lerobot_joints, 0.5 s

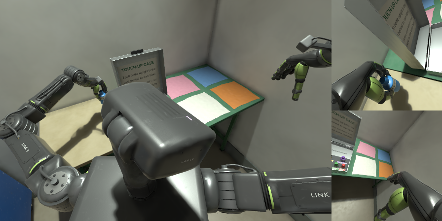R joints 24 117 20 92 116 -94 10, 315 -450 1198, 0 0 -100, 100 0 0, 96, tips 15 -12 123, 21 106 124, 4 106 125, -13 107 122, -28 104 102. L joints 95 56 -81 85 81 -68 17, 591 318 948, 1 0 -100, -98 21 -1, 33, tips 15 -21 124, 24 -70 126, 6 -68 125, -11 -43 56, -22 -42 51. Torso joints 293. Base. Camera -129 -58 1497, 73 1 -68, 1 -100 -1
{"right_j1.pos": 24.1, "right_j2.pos": 116.8, "right_j3.pos": 19.7, "right_j4.pos": 91.6, "right_j5.pos": 116.4, "right_j6.pos": -94.1, "right_j7.pos": 10.3, "right_grip.pos": 100, "right_thumb_x.pos": 14.9, "right_thumb_y.pos": -12.0, "right_thumb_z.pos": 123.1, "right_index_x.pos": 21.1, "right_index_y.pos": 105.6, "right_index_z.pos": 124.2, "right_middle_x.pos": 3.9, "right_middle_y.pos": 106.3, "right_middle_z.pos": 125.3, "right_ring_x.pos": -12.6, "right_ring_y.pos": 106.7, "right_ring_z.pos": 121.6, "right_little_x.pos": -28.2, "right_little_y.pos": 104.4, "right_little_z.pos": 102.2, "left_j1.pos": 95.5, "left_j2.pos": 56.4, "left_j3.pos": -80.9, "left_j4.pos": 84.6, "left_j5.pos": 80.8, "left_j6.pos": -68.0, "left_j7.pos": 17.4, "left_grip.pos": 34, "left_thumb_x.pos": 14.8, "left_thumb_y.pos": -21.3, "left_thumb_z.pos": 124.2, "left_index_x.pos": 24.1, "left_index_y.pos": -69.7, "left_index_z.pos": 125.7, "left_middle_x.pos": 5.8, "left_middle_y.pos": -68.0, "left_middle_z.pos": 125.0, "left_ring_x.pos": -10.5, "left_ring_y.pos": -42.5, "left_ring_z.pos": 55.9, "left_little_x.pos": -22.1, "left_little_y.pos": -42.1, "left_little_z.pos": 51.1, "t1.pos": 293.2, "forward.pos": 0.0, "left.pos": 0.0, "turn_left.pos": 0.0}

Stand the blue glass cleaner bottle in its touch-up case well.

{"right_j1.pos": 24.2, "right_j2.pos": 116.7, "right_j3.pos": 19.7, "right_j4.pos": 91.8, "right_j5.pos": 116.3, "right_j6.pos": -94.1, "right_j7.pos": 10.4, "right_grip.pos": 100, "right_thumb_x.pos": 14.9, "right_thumb_y.pos": -12.0, "right_thumb_z.pos": 123.1, "right_index_x.pos": 21.1, "right_index_y.pos": 105.6, "right_index_z.pos": 124.3, "right_middle_x.pos": 3.9, "right_middle_y.pos": 106.3, "right_middle_z.pos": 125.3, "right_ring_x.pos": -12.6, "right_ring_y.pos": 106.7, "right_ring_z.pos": 121.6, "right_little_x.pos": -28.2, "right_little_y.pos": 104.3, "right_little_z.pos": 102.2, "left_j1.pos": 96.0, "left_j2.pos": 67.0, "left_j3.pos": -79.5, "left_j4.pos": 110.5, "left_j5.pos": 78.9, "left_j6.pos": -72.4, "left_j7.pos": 32.0, "left_grip.pos": 19, "left_thumb_x.pos": 16.6, "left_thumb_y.pos": -39.2, "left_thumb_z.pos": 120.2, "left_index_x.pos": 22.6, "left_index_y.pos": -60.0, "left_index_z.pos": 123.3, "left_middle_x.pos": 5.6, "left_middle_y.pos": -61.4, "left_middle_z.pos": 122.9, "left_ring_x.pos": -10.7, "left_ring_y.pos": -42.6, "left_ring_z.pos": 55.8, "left_little_x.pos": -21.7, "left_little_y.pos": -42.1, "left_little_z.pos": 51.1, "t1.pos": 293.6, "forward.pos": 0.0, "left.pos": 0.0, "turn_left.pos": 0.0}
